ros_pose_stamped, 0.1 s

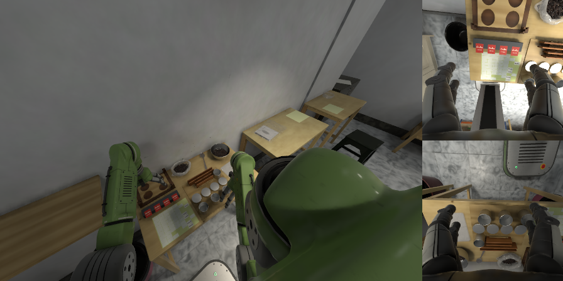R 289 -357 181, 0 0 -100, 0 100 0, 126, tips 18 -74 147, 18 74 147, -18 74 147, -18 -74 147. L 530 -20 255, 0 0 -100, 0 -100 0, 126, tips 18 74 147, 18 -74 147, -18 -74 147, -18 74 147. Base. Head -38 43. Camera 98 -52 867, 57 -45 -68, -62 -78 0
right_pose: {position: {x: 0.2887, y: -0.3572, z: 0.1811}, orientation: {x: 0.000, y: -1.000, z: 0.000, w: 0.001}}
right_gripper: {position: 0.1261}
right_thumb: {thumb_x: 0.0184, thumb_y: -0.0738, thumb_z: 0.1467}
right_index: {index_x: 0.0184, index_y: 0.0736, index_z: 0.1467}
right_middle: {middle_x: -0.0184, middle_y: 0.0736, middle_z: 0.1467}
right_ring: {ring_x: -0.0184, ring_y: -0.0736, ring_z: 0.1467}
left_pose: {position: {x: 0.5299, y: -0.0201, z: 0.2546}, orientation: {x: 1.000, y: 0.000, z: -0.001, w: 0.000}}
left_gripper: {position: 0.1261}
left_thumb: {thumb_x: 0.0184, thumb_y: 0.0740, thumb_z: 0.1466}
left_index: {index_x: 0.0184, index_y: -0.0741, index_z: 0.1465}
left_middle: {middle_x: -0.0184, middle_y: -0.0741, middle_z: 0.1465}
left_ring: {ring_x: -0.0184, ring_y: 0.0741, ring_z: 0.1465}
base: {forward: 0.0000, left: 0.0000, turn_left: 0.000}
head: {pan: -0.669, tilt: 0.749}

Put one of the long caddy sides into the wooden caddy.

right_pose: {position: {x: 0.2882, y: -0.3578, z: 0.1811}, orientation: {x: 0.000, y: -1.000, z: 0.000, w: 0.000}}
left_pose: {position: {x: 0.5293, y: -0.0208, z: 0.2549}, orientation: {x: 1.000, y: 0.000, z: 0.000, w: 0.000}}
base: {forward: 0.0261, left: -0.0549, turn_left: -0.010}
